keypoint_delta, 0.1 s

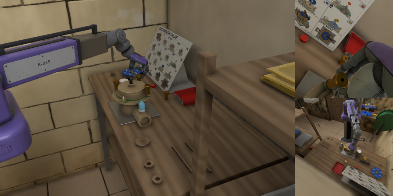R -64 545 1204, -8 100 -2, 95 8 30, 19, tips 14 29 121, 24 64 123, 6 63 123, -8 29 64, -17 31 57. Base. Camera 694, -2 49 87, 100 4 0

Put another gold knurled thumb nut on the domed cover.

R498501496515501525488499491t502515495i499490497m499491497r500500499l501500501 B500500500
